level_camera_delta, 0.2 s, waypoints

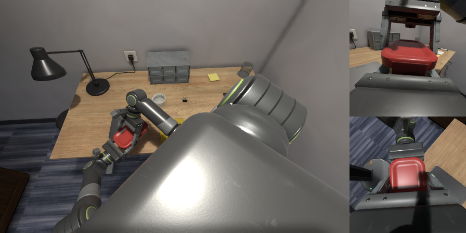R -230 640 296, -36 84 -41, -75 0 66, 97. L -226 680 301, 66 0 75, 75 0 -66, 77. Camera 1547, 0 85 53, 100 0 0

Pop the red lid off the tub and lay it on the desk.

R500495500500500500490 L500500500500500500463
